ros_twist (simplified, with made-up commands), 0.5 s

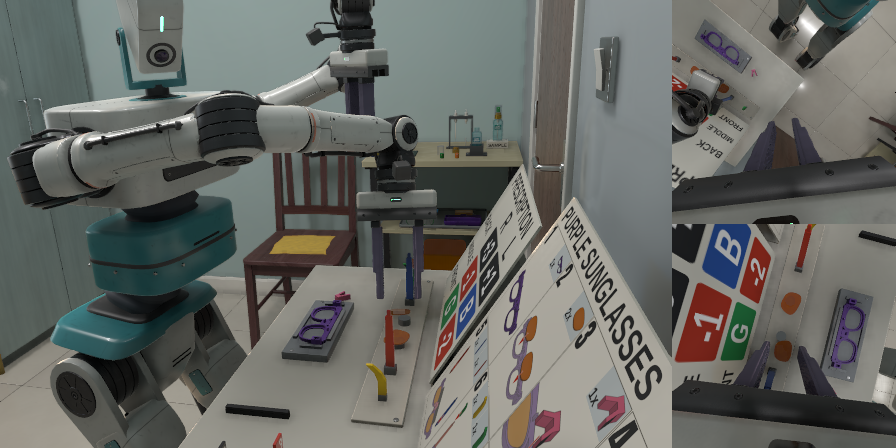R 521 -7 51, 9 -27 -96, -96 -27 -1, 50. L 388 191 271, 0 0 -100, -82 57 0, 29. Base. Camera 784 -831 438, -39 87 -29, 92 39 -6

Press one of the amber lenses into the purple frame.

right_twist: {linear: {x: 0.003, y: 0.001, z: -0.017}, angular: {x: 0.03, y: 0.00, z: -0.03}}
right_gripper: {position: 0.050}
left_twist: {linear: {x: 0.000, y: 0.000, z: 0.000}, angular: {x: 0.00, y: 0.00, z: 0.00}}
left_gripper: {position: 0.029}
cmd_vel: {linear: {x: 0.000, y: 0.000}, angular: {z: 0.000}}
